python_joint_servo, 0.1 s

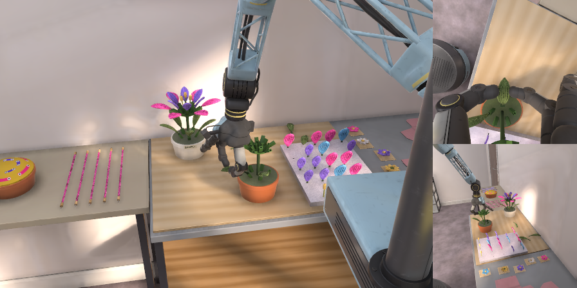R joints -41 53 -16 102 41 29 -25, 639 360 136, 0 12 -99, 93 35 5, 17, tips 0 -23 158, 30 119 162, 0 18 160, -30 121 160. Torso joints 667. Camera -433 467 864, 86 -6 -51, -9 -100 -3
arm.servo_j([-0.720, 0.924, -0.273, 1.773, 0.707, 0.500, -0.435])
arm.gripper.move(0.017)
arm.move_thumb(0.000, -0.023, 0.158)
arm.move_index(0.030, 0.119, 0.162)
arm.move_middle(0.000, 0.018, 0.160)
arm.move_ring(-0.030, 0.121, 0.160)
torso.move(0.667)

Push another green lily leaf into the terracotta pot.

arm.gripper.move(0.002)
arm.move_thumb(0.000, -0.021, 0.157)
arm.move_index(0.030, 0.120, 0.160)
arm.move_middle(0.000, 0.015, 0.159)
arm.move_ring(-0.030, 0.120, 0.161)
